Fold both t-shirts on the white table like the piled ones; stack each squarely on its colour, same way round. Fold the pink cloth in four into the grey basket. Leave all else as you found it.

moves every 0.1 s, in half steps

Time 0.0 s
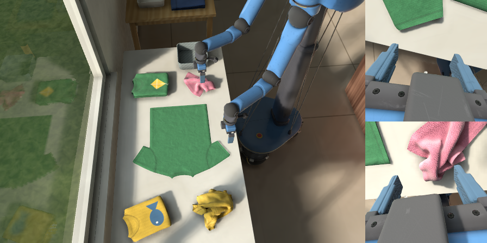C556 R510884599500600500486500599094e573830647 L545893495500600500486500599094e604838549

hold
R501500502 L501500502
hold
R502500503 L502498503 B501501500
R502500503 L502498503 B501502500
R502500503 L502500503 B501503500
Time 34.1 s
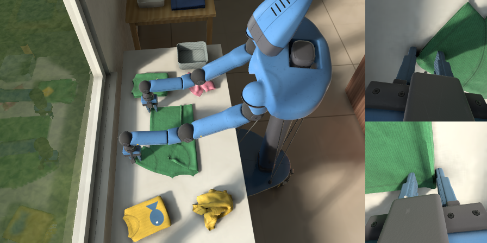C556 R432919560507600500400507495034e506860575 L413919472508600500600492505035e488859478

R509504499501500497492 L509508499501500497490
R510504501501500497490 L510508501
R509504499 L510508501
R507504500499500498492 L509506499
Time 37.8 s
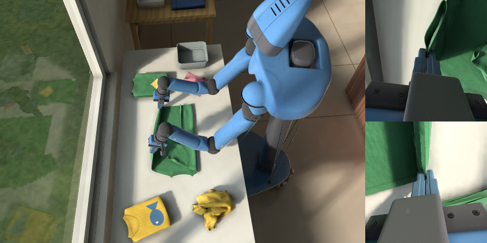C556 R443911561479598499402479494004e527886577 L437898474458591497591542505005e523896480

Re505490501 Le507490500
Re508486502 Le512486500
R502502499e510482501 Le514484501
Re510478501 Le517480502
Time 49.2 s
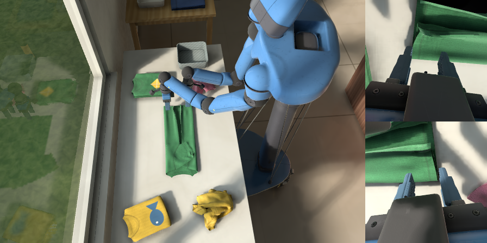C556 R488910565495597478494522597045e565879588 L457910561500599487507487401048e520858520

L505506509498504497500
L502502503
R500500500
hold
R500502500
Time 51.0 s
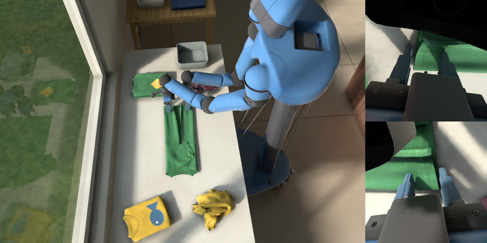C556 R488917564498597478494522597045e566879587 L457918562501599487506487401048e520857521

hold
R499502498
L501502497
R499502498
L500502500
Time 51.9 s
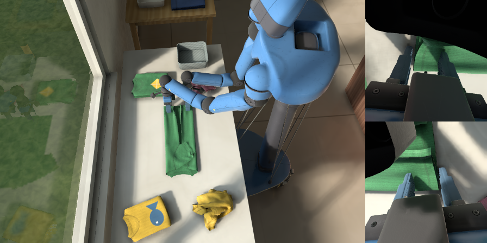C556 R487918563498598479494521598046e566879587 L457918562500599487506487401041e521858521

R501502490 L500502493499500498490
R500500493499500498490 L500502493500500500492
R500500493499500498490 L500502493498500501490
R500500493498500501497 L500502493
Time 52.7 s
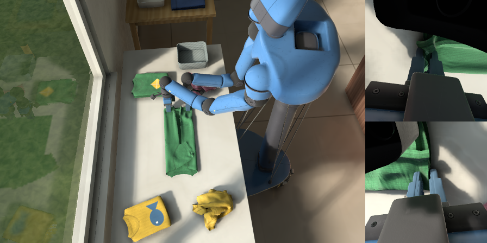C556 R488918560498597477494522597016e566879587 L458919559500599486506486401012e521859519

R499500494500500500492 L500504493500500500494
R500502493500500500492 L499504491500500500494
R500502493500500500492 L501506490
R501502495 L500504493
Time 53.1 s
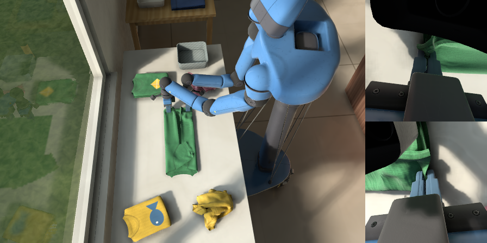C556 R488918559498597477494522597007e565879586 L457918558500599486506486401007e522860518

R500504496500500500495
hold
R500502500
hold
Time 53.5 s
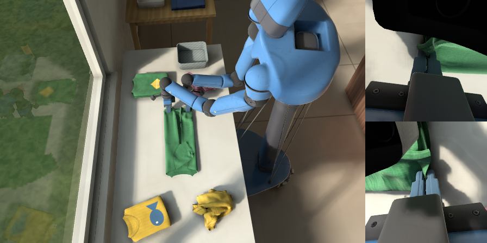C556 R488918558497597477494523597003e566879586 L458918557500599486506486401007e522860518

hold
hold
hold
R501492490501500502500 L501492490502500499500
R502480480499502503500 L500480481
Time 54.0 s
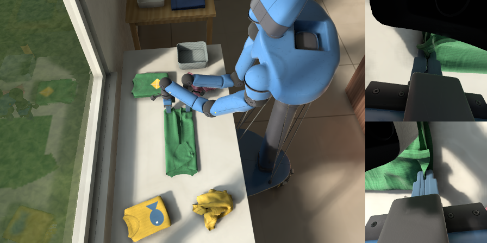C556 R488918558497597477494522597003e566879586 L458918556501599487506487401007e522861517

R503468473497502506500 L501470474504502500500
R502462468496500509500 L502462471507502500500
R503462466497500511500 L502460468509500499500
R502464464498502513500 L501462469509500499500
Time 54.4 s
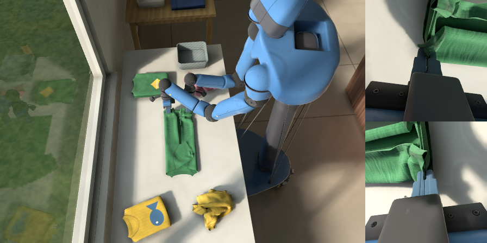C556 R488910551491597476494524597003e567879585 L458910550501600492505492400007e524864512

R501470467498502513500 L502470471507500500500
R501476474500502512500 L502476476507500500500
R501486486 L501488486
hold
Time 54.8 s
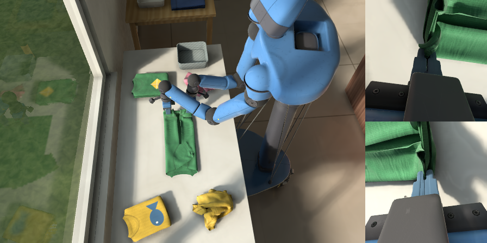C556 R489905545483595476493523597003e568880584 L458905545500600497505497400007e525866509

hold
R499500503
L500498500
hold
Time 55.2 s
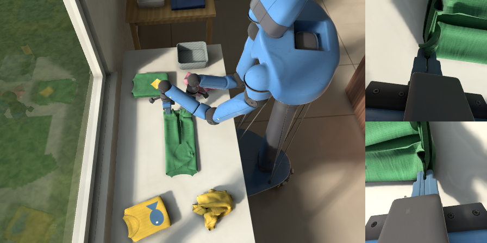C556 R489905546483595476493524597003e568880584 L458905545500600497505496400007e525866509

hold
hold
R500494500e503492501 L500496500e500490500
R500482500e503478501 L500482500e500478500
R502466499e503466501 L501466502e500464500
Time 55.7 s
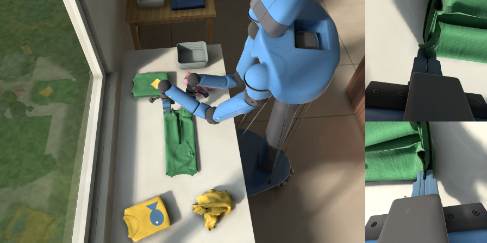C556 R488904546483595476493524597003e568877584 L458904545501600496505496400007e525864509

R502456499e500460500 L503454501e500458500
R500450500e498458501 L502450499e498456501
R500456500e500458500 L500456500e500458500
R500468500e504460502 L500468500e502460499
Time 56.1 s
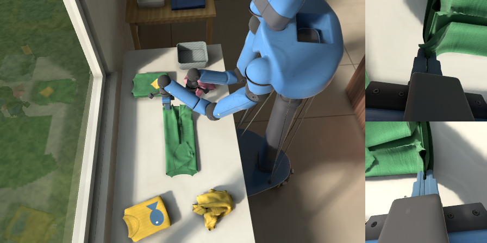C556 R489893545483595476493524597003e568868584 L458893545500600497505497400007e525855509

R500486500 L500486500
hold
hold
hold
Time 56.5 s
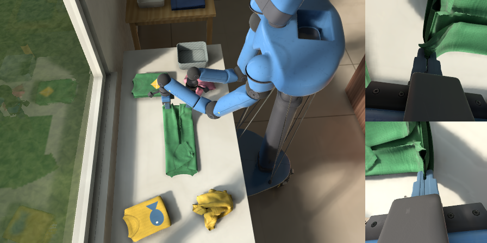C556 R489891545483595476493523597003e568865584 L458892545500600496505496400007e525852509

hold
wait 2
B499504500
B498511500
B496520499
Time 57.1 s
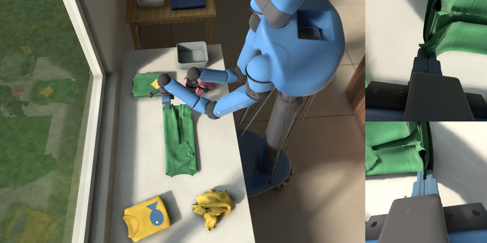C556 R489891544483595475493524597003e569865582 L458892544500600496505496400007e525852507

B494528500
B492536500
B491542500
B490547499
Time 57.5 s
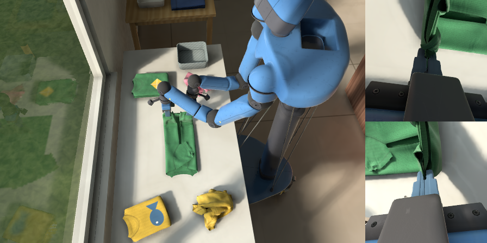C556 R489891528483595476493524597003e569865567 L459891528500600496505496400007e526852492

B490550500
B489552500
B489553500
B489553499
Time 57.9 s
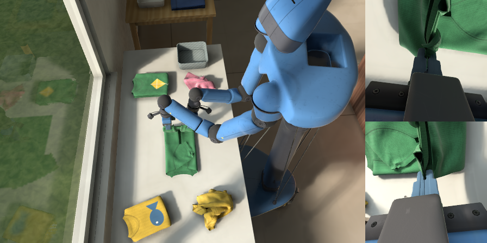C556 R491891505483595476493524597003e571865544 L460892505500600496505496400007e528852468

B489551500
B490548500
B491544500
B492538499
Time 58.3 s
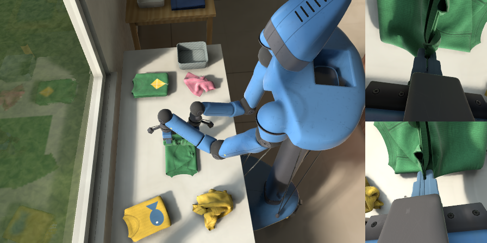C556 R492891483483596476493523597003e572865522 L462891483500600497505497400007e529852446

B493531500
B495524500
B497516500
B498507500
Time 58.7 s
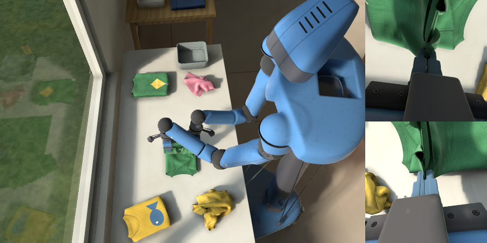C556 R493891472483596476493523597003e573865510 L462891472500600497505497400007e529852435

hold
hold
hold
hold
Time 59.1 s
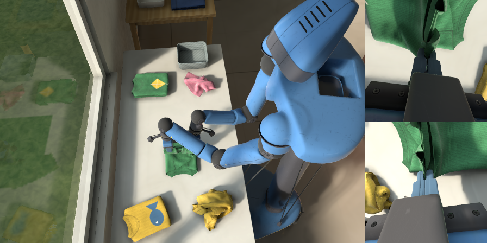C556 R493891472483595475493524597003e573865510 L462891472500600496505496400007e530852435

hold
hold
hold
hold
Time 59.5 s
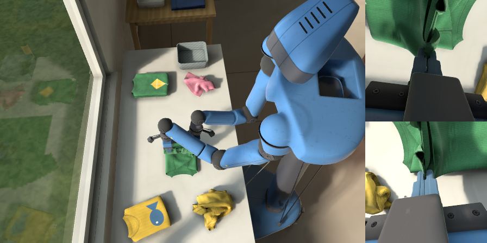C556 R493891471483595476493523597003e573865510 L462891471500600497505497400007e529852435

R501508490503500498500 L502506492504500500500
R501516478507500496500 L502514480510498501500
R502522471509500495500 L501520469513498502500
R501526467510500494500 L501524467514498501500
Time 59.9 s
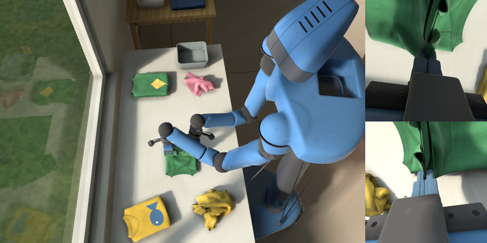C556 R493894468485597480494519598003e571865508 L463894468500600502506503400007e532855431

R501530467512500493500 L502530468516498500500
R502534468512498493500 L502534471516498500500
R502538471512498493500 L500538472517498502500
R504538475514500492500 L501540474517498502500
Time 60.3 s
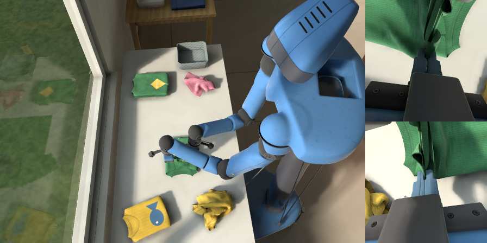C556 R493901461490599488494511599003e567863504 L463901462500599513507513401007e537858424

R503538477515502494500 L502540476514498501500
R501536478513500495500 L502538480513498499500
R500532484511500496500 L503536485512498500500
R500526488510500497500 L500530488510498501500
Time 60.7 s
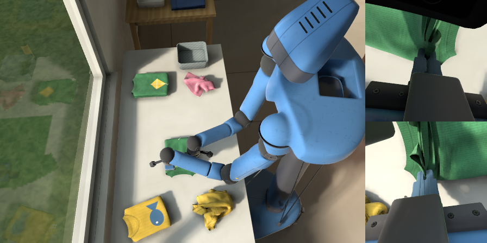C556 R493910456495600499495500600003e563862499 L463910457499597525509525404006e540860419

R501516495 L500516493
hold
hold
L501500502
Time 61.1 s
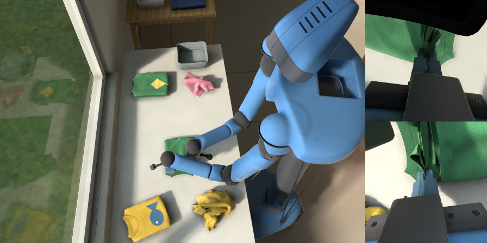C556 R494913455496600501495498600003e563861498 L463912456499596527509527404006e541861418

hold
hold
R500500496497500499510 L501500497497500499505
R500500493496500500520 L500500493497498499517
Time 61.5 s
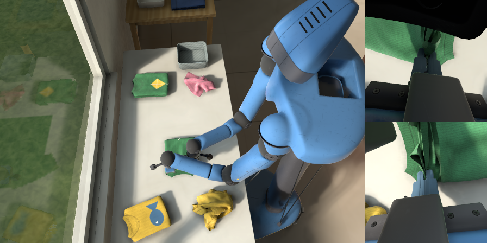C556 R494913455496600500495499600003e563861498 L463913456499596527509527404006e541861418

R501500490496500500500 L499500491497498499500
R500500488494500501529 L500500488495498499529
R499500487494500501500 L502502487495496499500
R501502486494500501500 L501502486495496499500
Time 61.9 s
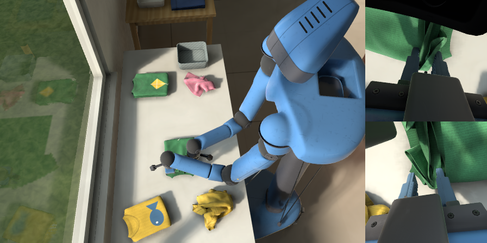C556 R494913453496600496495504600035e563861498 L463913453499597523511523403033e541861418

R502504483491500501500 L500504481493496500500
R502504480487500501500 L501504478491496501500
R501504478485500502500 L502504476490494499500
R503502477485500502500 L503504473489494497500
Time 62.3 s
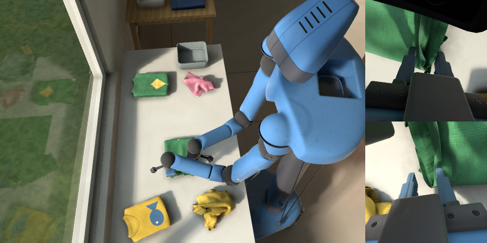C556 R494914448495599487495512599035e564862499 L464914449499598517515517403035e541861418

R503502473487500501500 L502502471492494498500
R502500471489500502500 L501500469495492499500
R502498471492500502500 L502500468497492499500
R501496474494500501503 L503498473497494499503
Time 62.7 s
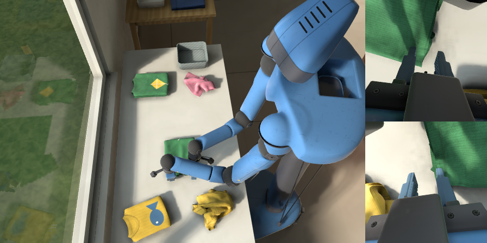C556 R494914442494598479495520598035e564862499 L464914442499599513520513403035e542861417

R501490486497500502500 L502490483
R501478497497500502505 L500478496500500500505
R501464509 L500462507500502500500
R499454514499500503500 L500450512500504500500
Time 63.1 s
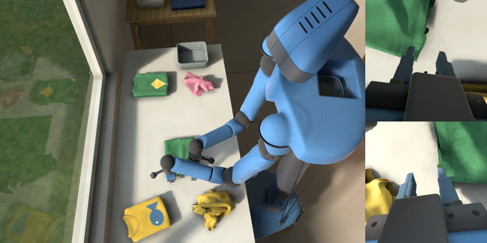C556 R494909441493597477494523597040e565862499 L464909440499599512521512403040e542861416

R498456517 L501454513498504501500
R499466522 L500466516497504499500
R499480531503500501500 L498480529495504499500
R500492539 L496490537493506500500
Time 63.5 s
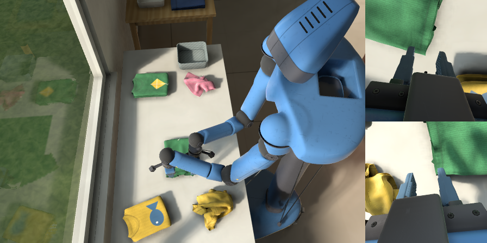C556 R494902446491597477494522597040e565863501 L464902445500600510518510402040e540860419

R498498529 L499498526
hold
L501500502498500501500
hold
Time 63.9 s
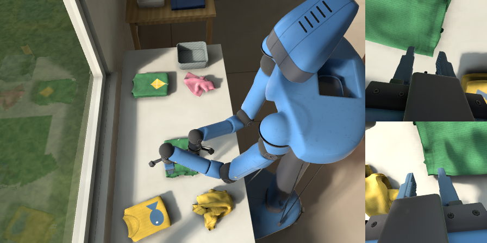C556 R494901450491597478494522597040e566863502 L464902448500600507516507402040e538860420

R502500499
R501500506 L500498504
R500498532 L499498531497502499500
R499496561503500501500 L498496559492506498500
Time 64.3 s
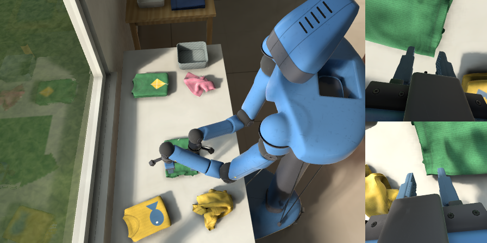C556 R494901452491597478494521597040e567863503 L464901451500600506515506401040e538859422

R498498580 L497496578490506499500
R496498584 L496496584488506500500
R497498581502500499500 L498498580488506500500
R497498574504500500500 L498498575491506501500
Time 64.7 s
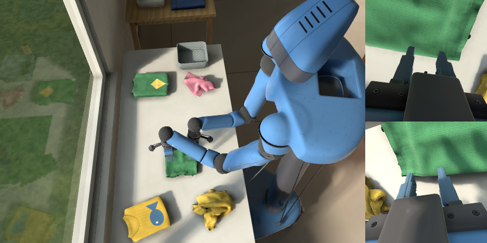C556 R493901470491597479494520598040e570865509 L463901468501600497511497401040e532854432

R496502568 L498500568491506501500
R495504563502500499500 L498502564493504500500
R496506560501500497500 L499504561495502499500
R497508558502500496500 L498508559496502500500
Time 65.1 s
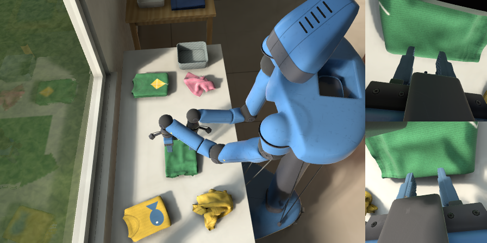C556 R492901484492598480494519598040e572865512 L462902483501600491508491401040e527848442

R496512556 L499512557494502501500
R495514554 L499514554493502500500
R497516553503500498500 L499514554493502500500
R498516548 L499514549496502500500
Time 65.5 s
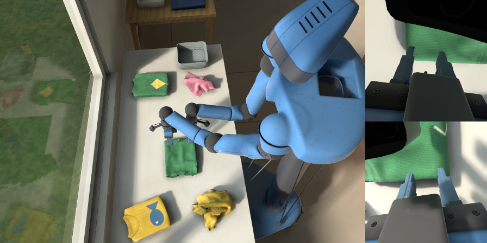C556 R491905497493598482494518598040e572865514 L462905495501599486506486401040e522838452

R498510529 L498508529498502501500
L501502509
L500500500500500500500
hold
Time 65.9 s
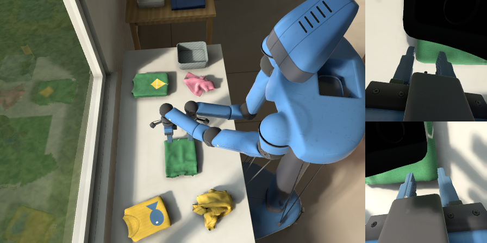C556 R491906500494598482494517598040e572865515 L462906499501599485505485401040e520834456

hold
R500502500
R500510500e497510499 L502510499e502512499
R500522500e497524499 L502524499e502526499
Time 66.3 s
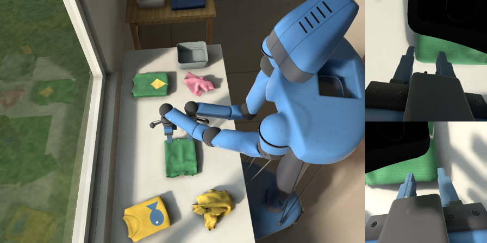C556 R491906500494598483494517598040e572866515 L462906499501599485505485401040e520835456

R500530500e497532499 L500532500e502536499
R500526500e498528501 L498526501e500530500
R500514500 L500512500e500516500
R500502500
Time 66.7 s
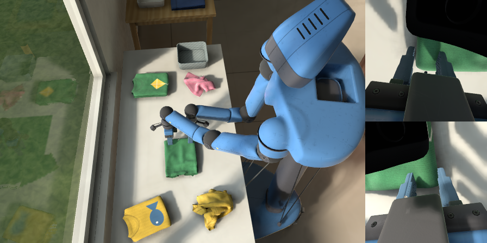C556 R490912500494598483494517598040e572872515 L462912499501599485505485401040e520841456

hold
hold
hold
R499510503499500498500 L498508501
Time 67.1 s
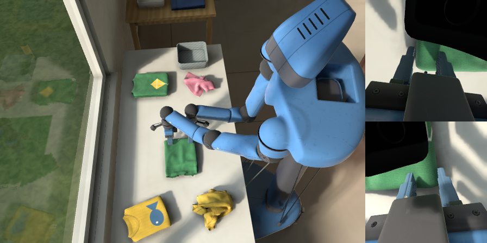C556 R491912500494598483494517598040e572872515 L462912499501599485505485401040e520841456

R498520504 L497518502
R496522505 L497522502
R496520505 L497520502
R498512504 L498510501
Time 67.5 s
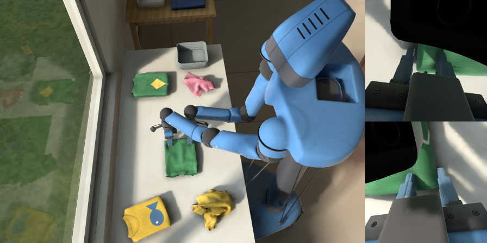C556 R490917501494598482495518598040e572872515 L461917499501599485505484401041e518837457

hold
L500500500
hold
hold
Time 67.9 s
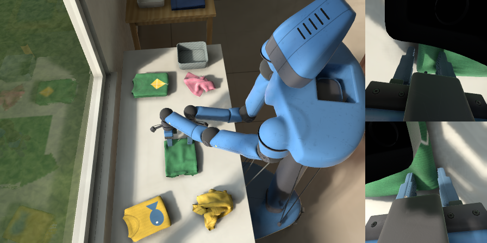C556 R490917501494598482494517598040e572872515 L461917499501599485505485401041e518837458

hold
R500502500 L500502500
L500504500
R500502500 L500504500
R500504500
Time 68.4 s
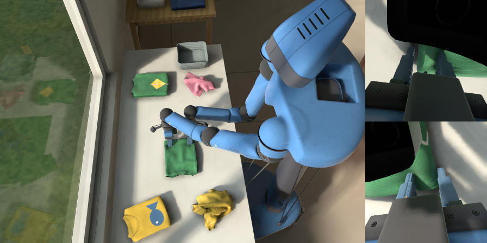C556 R490917501494598482494517598040e572872515 L461917499501599485505484401041e518836458

L500504500
L499504498
R500502500 L499504498
hold
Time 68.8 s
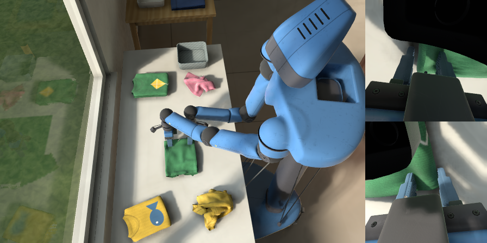C556 R490918501494598482494518598041e572872515 L461918499501599484505484401041e518836458

R499504498 L500504500
R499504498500500500491 L500506500500500500494
R499502498 L501506497
R500502496500500500490 L500506493500500500489
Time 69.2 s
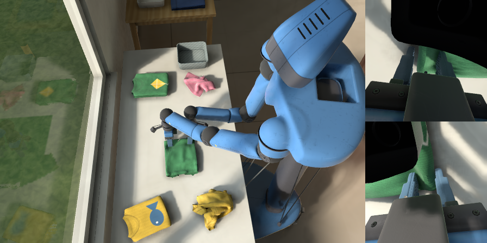C556 R490918501494598482494518598031e572872515 L461918499501599484505484401040e518836458

R500504493500500500495 L499506491
R500504493500500500490 L500504493500500500486
R500504496 L501506495
R500504496502500499495 L501508495500500500490
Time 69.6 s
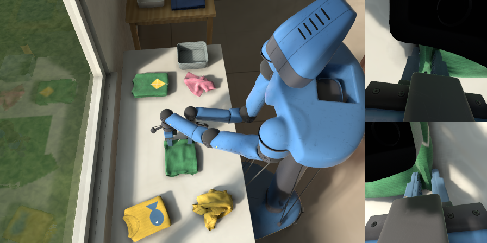C556 R490918500494598482494518598018e572872515 L461918497501599484505484401018e519838457

R500504493 L500506493500500500490
R500504493500500500492 L500506493502500499496
R500504493 L502508492
R501506495501500497493 L501508490500500500493
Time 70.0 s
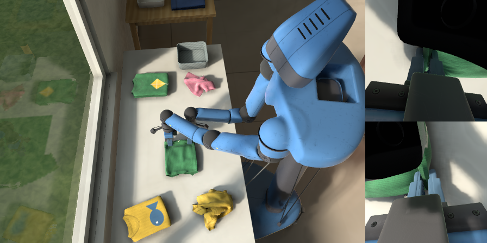C556 R490917498494598482494518598009e572872515 L461917496501599485506485401008e519840455

R503506494501500497494 L500506488500502500493
R503506494499500498495 L500508488
R501506495500500500495
R501506497502500499495 L501506495
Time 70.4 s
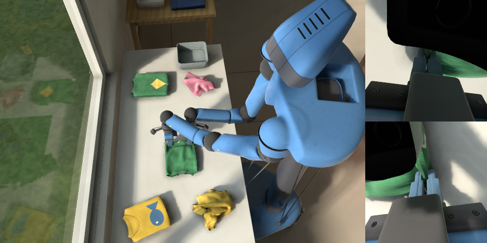C556 R490917497493598482494518598009e572872515 L461917495500599485505485401007e520842454

hold
hold
hold
R502504499499500498500
hold
